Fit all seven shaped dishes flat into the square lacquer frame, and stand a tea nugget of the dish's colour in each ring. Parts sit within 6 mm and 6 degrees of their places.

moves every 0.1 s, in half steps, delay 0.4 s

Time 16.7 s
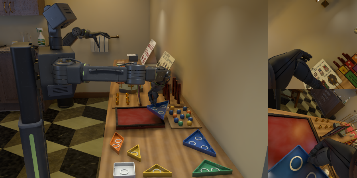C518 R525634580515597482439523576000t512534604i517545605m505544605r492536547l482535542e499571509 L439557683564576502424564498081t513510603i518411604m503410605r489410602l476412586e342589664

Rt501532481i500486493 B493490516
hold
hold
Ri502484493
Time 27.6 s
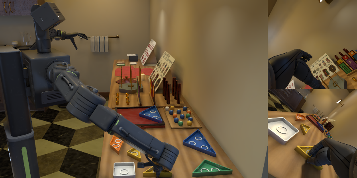C518 R521651444501598518501482598000t513533605i521544606m505545606r492534555l482533550e462572421 L406557668563576515426564482081t513510603i518411604m503410605r489410602l476412586e316589630

R498422514r500500498l500500498
R497428530
R498444550r500500498l500500498
R498468577500498500500
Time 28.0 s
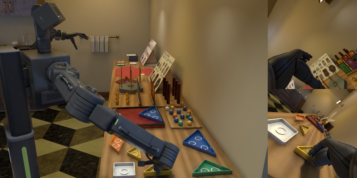C518 R521648444501598517501483598000t512535604i521543605m504545605r492533552l483533547e461571421 L407557668563577515426564482081t513510603i518411604m503410605r489410602l476412586e316589630

R499484599500496500500
R499496621i494482491r500501499l500501499
R501498640502496500500
R499498652502496500500
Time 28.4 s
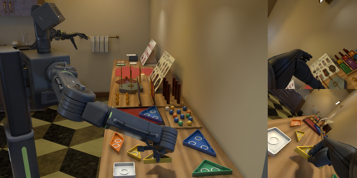C518 R520637448501599517501483599000t512535604i521543605m504545605r492533550l482533545e455569418 L406557668563576515426564482081t513510603i518411604m503410605r489410602l476412586e316589630

R498498660502494500500m499484490r499501499l500501499
R497498661
R497498661502494500500
R497498661
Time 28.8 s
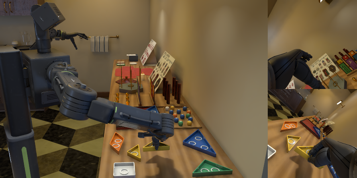C518 R521635467500599516499484599000t512535604i520543606m504545605r492534548l482534544e458569419 L406557668563577515426564482081t513510603i518411604m503410605r489410602l476412586e316589630

R498498660502496498500r500501499
R498500660502496498500e586512572
R498498658502496498500
R497498647502496498500
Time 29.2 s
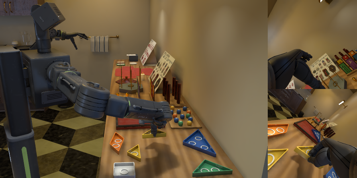C518 R521635494499599516496484599000t512535604i520543606m506545605r491535548l482535543e468570425 L406557668563577515426564482081t513510603i518411604m503410605r489410602l476412586e316589630

R498498633502496498500
R497502609
R499506585
R499512561500498500500
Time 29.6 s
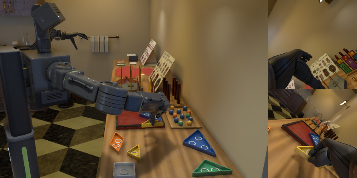C518 R520635521499599517493483598000t512535604i520543606m506545605r491536547l482535543e482572436 L407557668563577515426564482081t513510603i518411604m503410605r489410602l476412586e316589630

R500516540
R498512524
R500508512
hold
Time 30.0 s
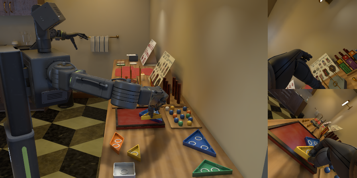C518 R520635541499599517491483598000t512535604i520543606m506545605r491536547l482535543e492573449 L406557668563577515426564482081t513510603i518411604m503410605r489410602l476412586e316589630

hold
hold
R499508496506506503500
R499516496511512506500
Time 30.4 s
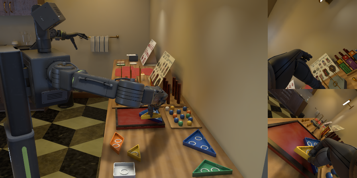C518 R520638547498599517491483598000t512535604i520543606m506545605r491536547l482535543e494575454 L406557668563577515426564482081t513510603i518411604m503410605r489410602l476412586e316589630

R499520496511512506500e497508495
R499520496e498506498
R498518498
R498518500
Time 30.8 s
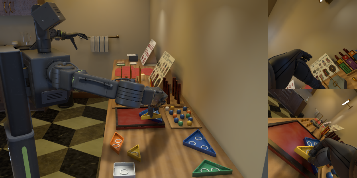C518 R520639547498598518492481598000t512535604i520543606m506545605r491536547l482535543e494575454 L406557668563576515426564482081t513510603i518411604m503410605r489410602l476412586e316589630

R498518500
R500518498
R503516496
R503514496t507530483
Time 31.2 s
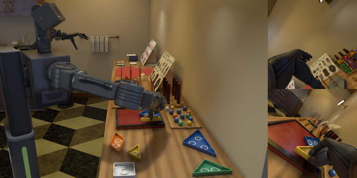C518 R520642547497597522497478597000t512535604i520543606m506545605r491536547l482535543e494577454 L406557668563577515426564482081t513510603i518411604m503410605r489410602l476412586e316589630

R505510495
R505508495
hold
hold
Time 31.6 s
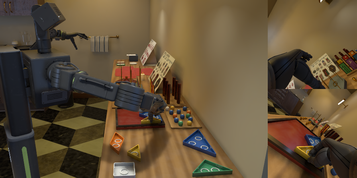C518 R521646547497597522497477597000t512535604i520543606m506545605r491536547l482535543e494578454 L406557668563577515426564482081t513510603i518411604m503410605r489410602l476412586e316589630

hold
hold
R500500498
hold
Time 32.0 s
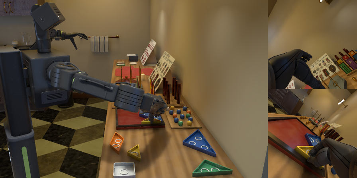C518 R521647547497597522497477597000t513535604i520544606m506545605r491536547l482535543e494579455 L406557668563576515426564482081t513510603i518411604m503410605r489410602l476412586e316589630

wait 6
Rt503522489i497487494m498488493
Rt501507498i499496499m499496499
Rt500499500i499501500m499500500
R498500498t500499500i497501500m499501500
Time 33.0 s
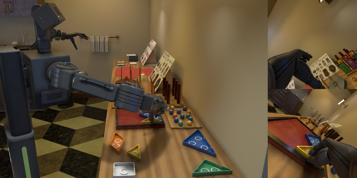C518 R521647547497597522497478597000t513535604i520544606m506545605r491536547l482535543e494579455 L406557668563576515426564482081t513510603i518411604m503410605r489410602l476412586e316589630

Rt500498500i499501500m500501499
Rt500498500i500505501m500502499
Rt500493500i500509499m500506499r500500501l500500501
Rt500491500i500506498m499505500r500499503l500499503
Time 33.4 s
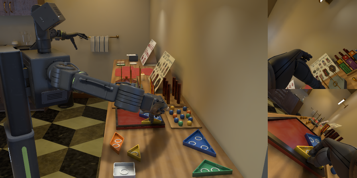C518 R521646547497597522497478597000t513534604i521545606m506546606r491536547l482535543e494579455 L406557668563576515426564482081t513510603i518411604m503410605r489410602l476412586e316589630

Rt500490501i500508499r500498506l501497504
Rt499491501i500503499l500499503
R498498498t499492501i500500501r500500502
R500488498t499492502i500498500r500500502l500500501
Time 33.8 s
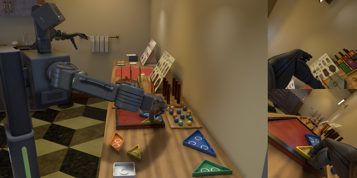C518 R521647547497597522497478597006t513532603i520549606m506551605r491536547l482535543e494579455 L406557668563576515426564482081t513510603i518411604m503410605r489410602l476412586e316589630

R501478496t499493502l500500501
R497468491t500499501r500500502l500500501
R492466485498500500500t500504500r500500502l500500501
R485474467496500499500t500505500l501500501
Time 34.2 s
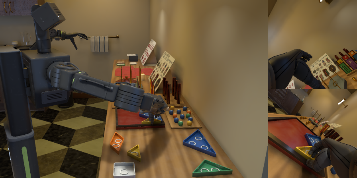C518 R521646547497597522497478597014t513526603i520553606m505552605r492534552l481534547e494579455 L406557668563576515426564482081t513510603i518411604m503410605r489410602l476412586e316589630

R478486448494500499500i500501500l501500501
R470494422492500499500
R461498401490498498500l500500501
R452500379488498500500
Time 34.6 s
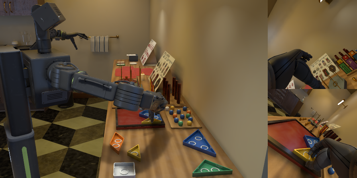C518 R521641545497598522497478598016t512523605i520552605m505552605r492534555l481533548e493577453 L406557668563577515426564482081t513510603i518411604m503410605r489410602l476412586e316589630

R446500366486498500500
R441500357486498500500l500499501
R440500353486498500500
R440498353484498500500e386480424
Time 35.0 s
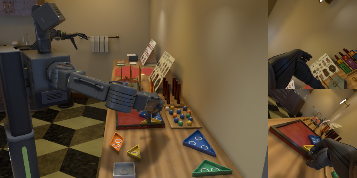C518 R516640532498599517497483598014t512526605i520553605m505552605r492534556l482533549e487575443 L406557668563576515426564482081t513510603i518411604m503410605r489410602l476412586e316589630

R440500353484498500500e381484431
R440500353484498500500e378484441
R439500355484498500500e374484450
R443500362486498500500
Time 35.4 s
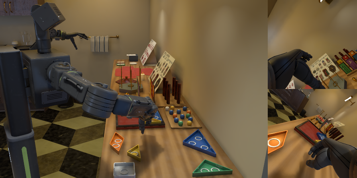C518 R506640507499600509496490599014t512526605i520553605m505552605r492534556l482533550e472571427 L406557668563576515426564482081t513510603i518411604m503410605r489410602l476412586e316589630

R447502372486498500500
R458508392488498500500
R466514416490498500500
R477520440
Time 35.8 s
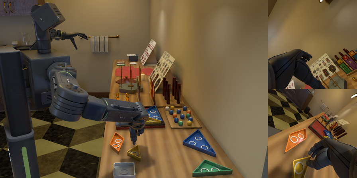C518 R497640482501600501495500600014t512526605i520553605m505552605r492534556l482532550e451568416 L406557668563576515426564482081t513510603i518411604m503410605r489410602l476412586e316589630

R484522457494500501500
R490518474
R496512485
hold
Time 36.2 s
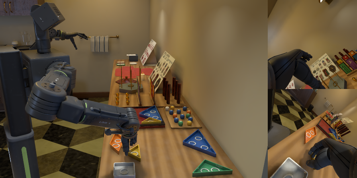C518 R490642465501600495494506600014t512526605i520553605m505552605r492534556l482532550e435566413 L406557668563576515426564482081t513510603i518411604m503410605r489410602l476412586e316589630

hold
hold
R498510500
R498520500
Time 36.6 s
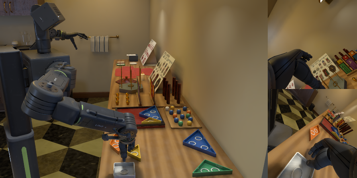C518 R488645460501600492494508600014t512526605i520553605m505552605r492534556l482532550e433565413 L406557668563576515426564482081t513510603i518411604m503410605r489410602l476412586e316589630

R500528500
R500528500
R500524500
R500516500t500505500i500497500m500497500
R500510500t500507500i500495500m500495500
